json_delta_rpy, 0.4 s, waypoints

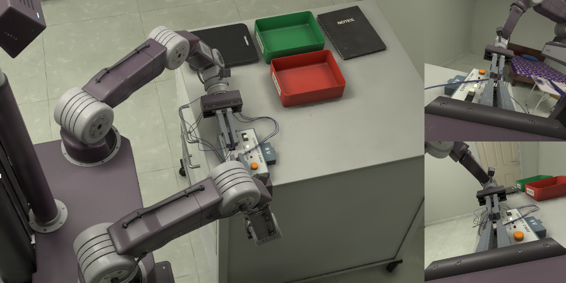R 425 143 701, 0 97 -24, 100 0 0, 10. L 425 206 701, -1 -98 -19, -100 0 1, 10. Camera 142 -792 2083, 13 59 -80, 97 -23 -1

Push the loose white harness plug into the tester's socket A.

{"right": {"position": {"x": -0.2, "y": 0.6, "z": -2.8}, "rotation": {"roll": 0.3, "pitch": 0.1, "yaw": 0.0}, "grip": 0.00}, "left": {"position": {"x": 0.3, "y": 0.0, "z": -4.3}, "rotation": {"roll": -1.6, "pitch": -0.6, "yaw": 0.2}, "grip": 0.00}}
